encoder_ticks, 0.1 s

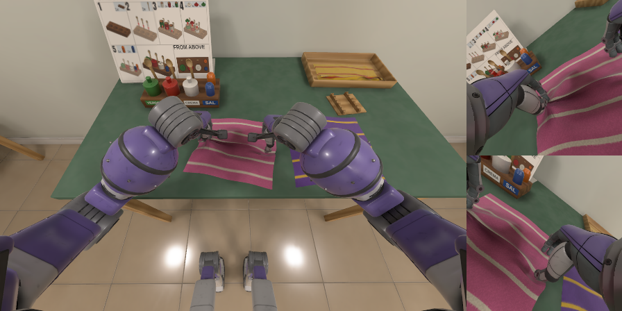R joints 53 32 -42 129 14 -98 54, 452 -109 35, 0 0 -100, 100 -4 0, 44, tips 15 18 124, 21 77 125, 4 77 125, -12 77 122. L joints 52 25 -40 128 11 -100 46, 458 84 45, 1 -1 -100, -100 2 -1, 0, tips 17 -55 118, 22 -61 125, 5 -48 122, -12 -53 122. Torso joints 410. Base. Head 0 60. Camera 160 0 453, 50 0 -87, 0 -100 0
2649,2416,1567,3516,2205,930,2657,44,15,18,124,21,77,125,4,77,125,-12,77,122,2639,2336,1598,3501,2173,908,2576,0,17,-55,118,22,-61,125,5,-48,122,-12,-53,122,410,0,0,2048,2048,2731

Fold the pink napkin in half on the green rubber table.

2650,2407,1564,3530,2194,900,2672,42,15,17,124,21,76,125,4,77,125,-12,77,122,2639,2336,1598,3501,2173,908,2576,0,18,-66,112,21,-48,119,4,-48,121,-12,-54,122,410,0,0,2048,2048,2731
